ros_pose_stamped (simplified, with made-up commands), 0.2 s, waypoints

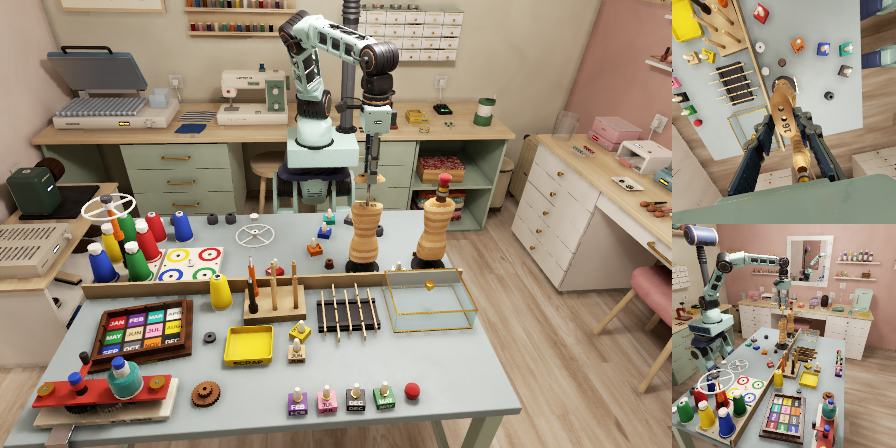R 569 118 1192, 0 1 -100, -100 0 0, 36. Base. Camera 1508 -73 1683, -82 9 -57, 9 100 3
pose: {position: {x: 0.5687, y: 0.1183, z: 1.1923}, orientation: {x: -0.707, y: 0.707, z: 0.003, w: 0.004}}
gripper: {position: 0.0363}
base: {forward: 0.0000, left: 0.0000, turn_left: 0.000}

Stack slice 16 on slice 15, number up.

pose: {position: {x: 0.5695, y: 0.1187, z: 1.1860}, orientation: {x: -0.707, y: 0.707, z: 0.003, w: 0.004}}
gripper: {position: 0.0306}
